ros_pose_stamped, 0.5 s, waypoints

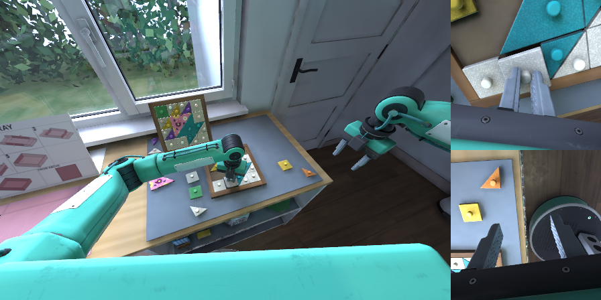R 432 -431 993, -1 0 -100, -92 -40 1, 60. L 473 -43 816, 0 0 -100, -26 -97 0, 13. Base. Head -2 49. Camera 133 -5 1402, 66 -2 -75, -4 -100 0
right_pose: {position: {x: 0.4323, y: -0.4312, z: 0.9930}, orientation: {x: 0.836, y: -0.548, z: -0.002, w: 0.002}}
right_gripper: {position: 0.0602}
left_pose: {position: {x: 0.4729, y: -0.0435, z: 0.8161}, orientation: {x: 0.991, y: -0.130, z: -0.001, w: 0.001}}
left_gripper: {position: 0.0134}
base: {forward: 0.0000, left: 0.0000, turn_left: 0.000}
head: {pan: -0.038, tilt: 0.849}

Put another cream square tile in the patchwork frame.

right_pose: {position: {x: 0.4323, y: -0.4312, z: 0.9930}, orientation: {x: 0.836, y: -0.548, z: -0.001, w: 0.003}}
left_pose: {position: {x: 0.4721, y: -0.0430, z: 0.8000}, orientation: {x: 0.991, y: -0.131, z: -0.001, w: 0.001}}
left_gripper: {position: 0.0084}
head: {pan: -0.040, tilt: 0.849}
